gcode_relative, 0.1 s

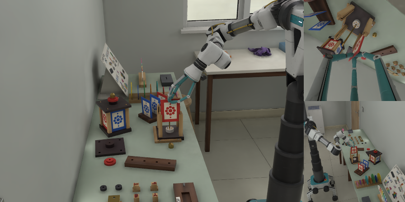R 560 -112 213, 61 -1 -79, -1 100 -1, 1, tips 0 -9 199, 5 3 199, -5 2 199. Base. Camera 708 1389 872, -4 -92 -40, -100 5 -3

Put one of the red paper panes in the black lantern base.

G91 G1 X0.1 Y0.1 Z-13.3 A0.0 B0.0 C0.0 S0.0
